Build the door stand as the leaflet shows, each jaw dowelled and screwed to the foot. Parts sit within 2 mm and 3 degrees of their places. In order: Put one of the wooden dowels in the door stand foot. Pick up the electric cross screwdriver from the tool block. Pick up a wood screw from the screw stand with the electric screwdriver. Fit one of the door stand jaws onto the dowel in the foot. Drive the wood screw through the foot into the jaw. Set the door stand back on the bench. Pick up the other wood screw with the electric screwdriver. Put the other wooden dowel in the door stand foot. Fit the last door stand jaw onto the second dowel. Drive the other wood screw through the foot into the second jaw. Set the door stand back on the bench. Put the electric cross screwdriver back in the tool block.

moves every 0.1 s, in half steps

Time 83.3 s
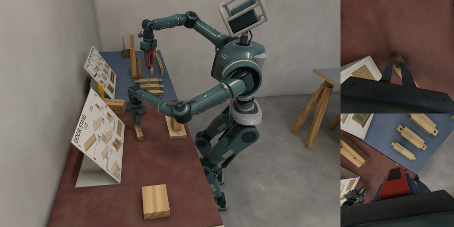C536 R469633579500600500557500582042e533577619 L457696495500600499589500454023e517640449

L500500500500500500477
hold
hold
hold
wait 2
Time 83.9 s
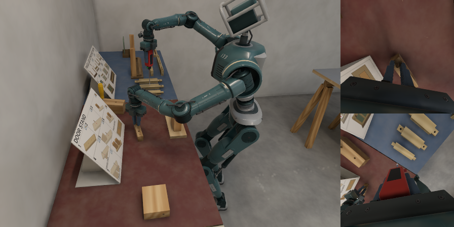C536 R469633579500600500557500582042e533577619 L457696495500600499589500454012e517640449

hold
hold
hold
hold
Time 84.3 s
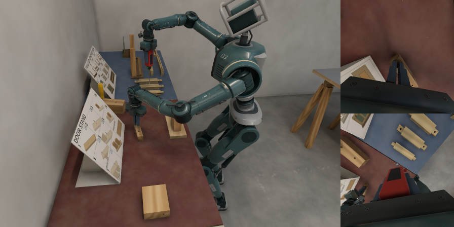C536 R469633579500600500557500582042e533577619 L457696495500600499589500454006e517640449

hold
hold
L500494500
L502486499
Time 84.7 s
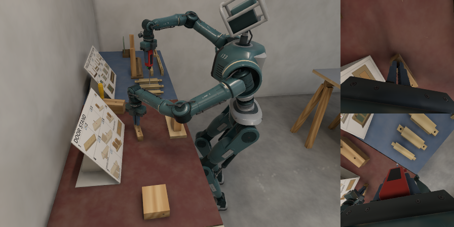C536 R469633579500600500557500582042e533577619 L457696495500600499589500454006e517640449

L502470499
L503456501
L503434501502494499500
L503418501502488499500
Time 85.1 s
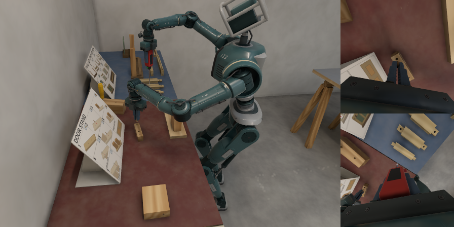C536 R469633579500600500557500582042e533577619 L458685495500600500590500457006e516637448

L513414507500478500500
L528420519500466500500e494474492
L549438533500456500500e498478488
L569460545502452499500e497474486
